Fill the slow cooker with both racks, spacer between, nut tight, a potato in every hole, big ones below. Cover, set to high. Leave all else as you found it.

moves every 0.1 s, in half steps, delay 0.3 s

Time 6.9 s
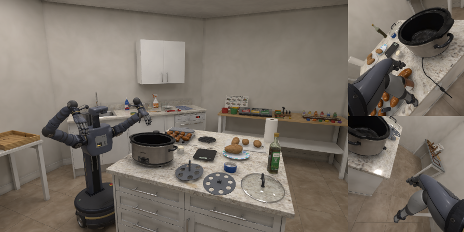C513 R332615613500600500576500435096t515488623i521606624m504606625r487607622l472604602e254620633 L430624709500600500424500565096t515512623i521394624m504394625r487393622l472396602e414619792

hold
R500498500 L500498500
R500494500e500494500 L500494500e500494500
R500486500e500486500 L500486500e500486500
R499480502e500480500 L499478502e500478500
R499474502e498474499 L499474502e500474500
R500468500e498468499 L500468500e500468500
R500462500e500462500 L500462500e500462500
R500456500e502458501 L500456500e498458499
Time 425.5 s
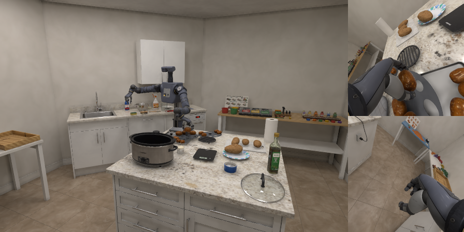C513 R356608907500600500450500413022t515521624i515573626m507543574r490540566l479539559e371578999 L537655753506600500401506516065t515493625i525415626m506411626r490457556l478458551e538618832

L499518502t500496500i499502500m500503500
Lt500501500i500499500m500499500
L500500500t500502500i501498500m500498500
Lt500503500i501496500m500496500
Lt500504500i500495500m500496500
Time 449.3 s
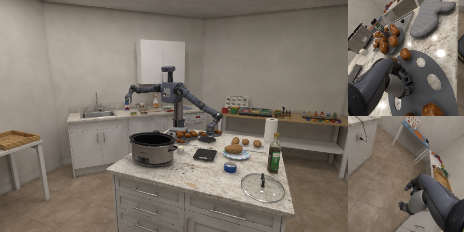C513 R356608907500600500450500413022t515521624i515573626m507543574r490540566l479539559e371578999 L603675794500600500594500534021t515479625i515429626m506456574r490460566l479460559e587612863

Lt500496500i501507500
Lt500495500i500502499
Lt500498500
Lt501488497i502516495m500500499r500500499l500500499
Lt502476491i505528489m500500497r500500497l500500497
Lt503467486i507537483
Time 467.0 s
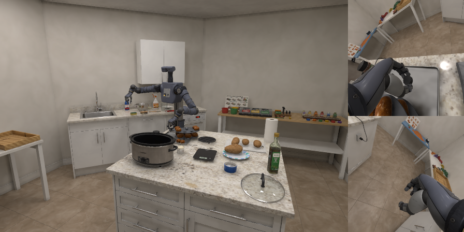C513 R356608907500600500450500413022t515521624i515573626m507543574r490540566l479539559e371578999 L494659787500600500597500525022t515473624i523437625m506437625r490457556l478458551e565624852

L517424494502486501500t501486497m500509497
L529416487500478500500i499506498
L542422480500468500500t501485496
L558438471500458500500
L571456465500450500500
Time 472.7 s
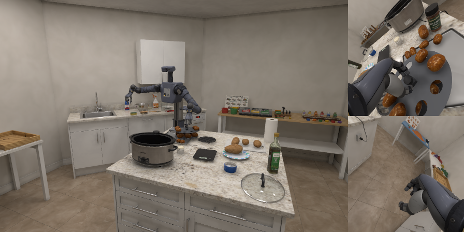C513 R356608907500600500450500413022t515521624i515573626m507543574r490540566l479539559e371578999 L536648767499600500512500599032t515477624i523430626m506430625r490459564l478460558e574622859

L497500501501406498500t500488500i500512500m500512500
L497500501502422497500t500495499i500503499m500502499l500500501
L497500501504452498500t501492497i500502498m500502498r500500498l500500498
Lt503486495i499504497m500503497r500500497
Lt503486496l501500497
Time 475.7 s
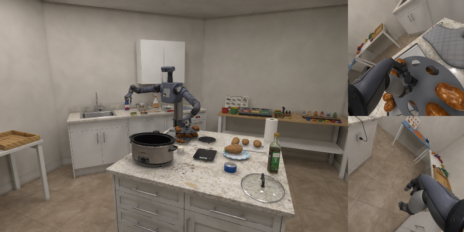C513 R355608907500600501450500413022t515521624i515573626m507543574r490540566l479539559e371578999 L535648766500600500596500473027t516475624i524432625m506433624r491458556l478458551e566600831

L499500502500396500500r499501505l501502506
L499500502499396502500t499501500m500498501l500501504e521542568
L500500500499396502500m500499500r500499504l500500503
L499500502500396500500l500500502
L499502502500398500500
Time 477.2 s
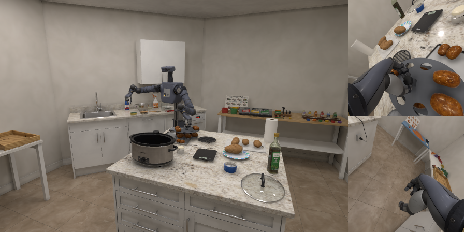C513 R356608908500600500450500413022t515521624i515573626m507543574r490540566l479539559e371578999 L536647767499600499421500562024t513475625i524436626m507436626r490460566l479461559e557627849

L501500498500504500500t502489497i500503499m500503499r500500497l501499497
L501500498503530499500t501488497m499503499r500500497
L501500498503560499500r500500497l501500498e558488524
L503500499500586500500t501487497i499505500m500505499r500500497l500500498
L503500499500600500500l500500498
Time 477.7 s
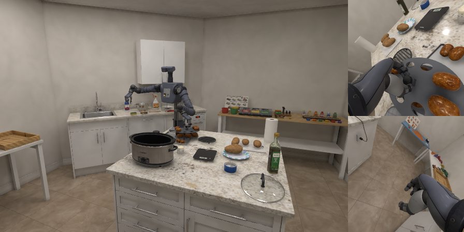C513 R355608908500600500450500413022t515521624i515573626m507543574r490540566l479539559e371578999 L535648767500600499422500562023t515472624i523435624m507434624r490460562l479461556e555627847

L503500499502606501500r500499497l500500498
L501500498502606501500t499487496i499505498l500499498
L501500498500606500500
L501500498500606500500r499499499
L501500498499604502500
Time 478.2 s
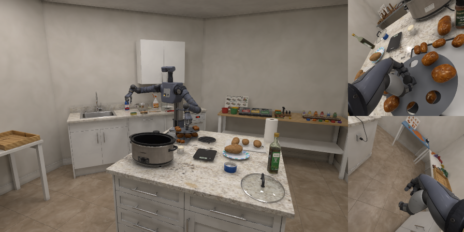C513 R356608908500600500450500413022t515521624i515573626m507543574r490540566l479539559e371578999 L535648767500600501495499600022t516472624i523435625m506435624r490460558l479460553e573622856

L501500498501602503500t498487497i500505499r499499499l500499499
L501500498501604503500e489462447
L499500497499606502500
L499500497499602502500m500505498r500498499
L499500497502594501500
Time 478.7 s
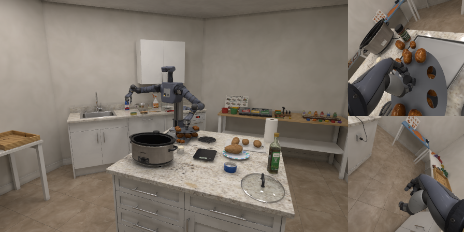C513 R356608908500600500450500413022t515521624i515573626m507543574r490540566l479539559e371578999 L536648767501600501579499561022t516472624i523435625m506435624r490458556l478459551e583610854

L499500497502588501500t499493498i499502499m500503499r500499500
L499500497501584503500t500499500i500501500m500501500r500501500
L499498497501552503500t500501500i500499500m500498500
L498498499500488500500t499503500i500497500m500497500r500501500
L502500501500440500500
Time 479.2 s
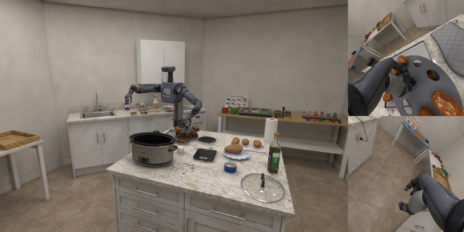C513 R356608908500600500450500413022t515521624i515573626m507543574r490540566l479539559e371578999 L536648767501600500598499478022t516472624i524435624m507435624r490457556l478458551e572600836

L503500502500422500500e563520562
L502498501500416500500m500499500
L499498502500408500500
L500500500500402500500t500501500i500499500r500501503l500500502
L500500500500400500500m500499500l500501503e527532562
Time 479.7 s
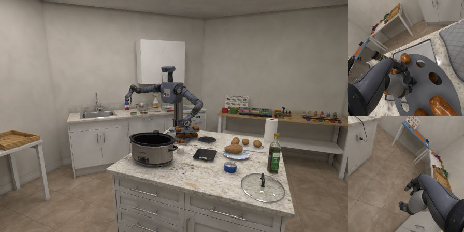C513 R356608907500600500450500413022t515521624i515573626m507543574r490540566l479539559e371578999 L536648766501600501600499509029t515476624i524432625m507432624r490458556l478458551e576601839

L500500500500402500500r500501503
L500500500500404500500i500499501m500499501r500501506l501503503
L499502502500404500500i500499501l501501503e486534517
L497502501500402500500
L498502499501398498500i500499500r500500502l500500502
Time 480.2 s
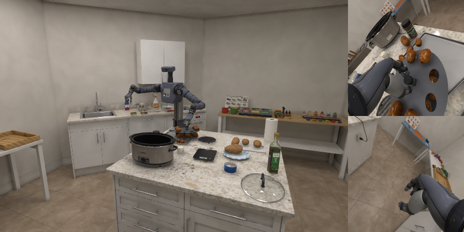C513 R356608907500600500450500413022t515521624i515573626m507543574r490540566l479539559e371578999 L536648766500600501554499584030t515476624i524431625m507431624r490459559l478459553e585608855

L498502499501396498500r500500502l500500502
L498502499501396498500
L500502500501400498500t500492500i500509500m500509500r500500502l501500503
L499500502502410497500i500512500m500512500
L497502501504436498500t500497499i500501499m500501499r500499500l500500501
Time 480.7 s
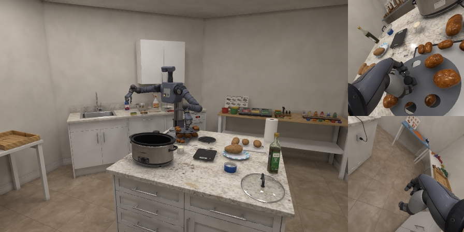C513 R356608907500600500450500413022t515521624i515573626m507543574r490540566l479539559e371578999 L536648766499600500464500593032t515476624i524430625m507430625r490460565l478461557e576617854

L497502501503470499500t502492498i499499499m499500498r500500498l500500498
Lt503486496i499500498m499503496r500500497
Li499503499r500500497l501500497
Lt503486497i499507499m500507498r500500497
L501498498503516499500i499507498r500500497l501499497
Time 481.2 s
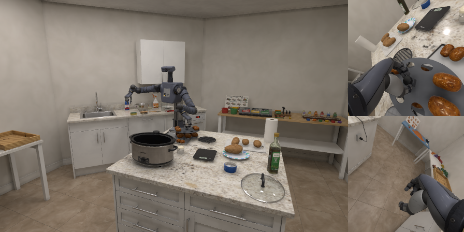C513 R356608907500600500450500413022t515521624i515573626m507543574r490540566l479539559e371578999 L535648766500600499419500559024t514473624i524434625m506434625r490460565l479461558e560622845

L501498498503546499500r500500497
L501500498500574500500r500500497l500500498
L500500500500590500500t501486496r500500497l500500498e578474541
L500500500502598501500i499506499l500500498
L501500498501600503500
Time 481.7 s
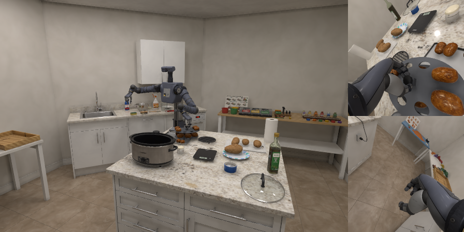C513 R355608907500600500450500413022t515521624i515573626m507543574r490540566l479539559e371578999 L536648767501600501435499576022t515473624i523435625m506436624r490460561l479460554e564621847

L500500500501600503500r500499498l500499499
L500500500499600502500
L500500500501598503500
L500500500501596503500t500486496r499499499l500499499
L500500500501596503500
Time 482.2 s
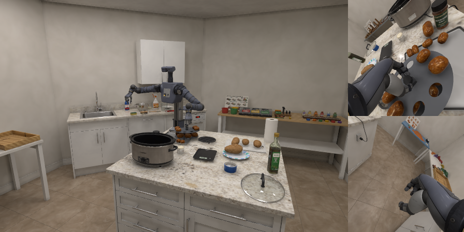C513 R356608907500600500450500413022t515521624i515573626m507543574r490540566l479539559e371578999 L535648767501600502521498598022t515472624i523435625m506436624r490460558l479460552e582613856

L500500500501596503500
L500500500501594503500t500492498i500504499m500503499
L500498500500586500500t500499500i500501500m500501500r501500500
L500498500500550500500t500501500i500499500m500499500l500501501
L500498500500488500500t500502500i500497500m500497500
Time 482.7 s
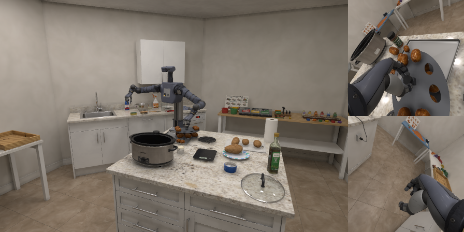C513 R356608907500600500450500413022t515521624i515573626m507543574r490540566l479539559e371578999 L535648767500600501590499544022t515472624i523435625m506436624r490459556l478458551e584603850

L501500503500440500500t499502500i500497500m500496500
L502500504500416500500m500497500e531528557
L502498501498406499500
L498500499499404497500t500501500i500499500m500499500r499501504l501500502e505544547
L498500499501406498500i500499500m500498500r499501503l500500503
